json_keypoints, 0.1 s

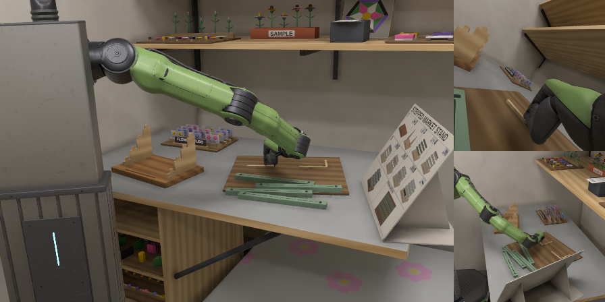R 329 -624 36, 51 13 -85, 83 20 53, 0, tips 21 44 81, 18 48 125, 6 44 75, -10 40 66. Base. Camera -1161 -301 559, 95 -11 -30, -13 -99 -3
{"arm": {"points": [267.9, -640.0, 138.4, 320.7, -626.2, 31.0, 337.2, -622.1, 41.5], "thumb": [21.2, 44.1, 80.6], "index": [17.7, 47.8, 124.6], "middle": [6.0, 43.6, 74.6], "ring": [-10.0, 40.0, 66.0]}, "base": [0.0, 0.0, 0.000]}

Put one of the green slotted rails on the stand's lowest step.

{"arm": {"points": [268.3, -641.7, 118.0, 321.1, -627.8, 10.7, 337.6, -623.8, 21.2], "thumb": [21.2, 44.1, 80.5], "index": [17.2, 48.0, 124.6], "middle": [6.0, 43.5, 74.5], "ring": [-9.5, 40.2, 66.0]}}
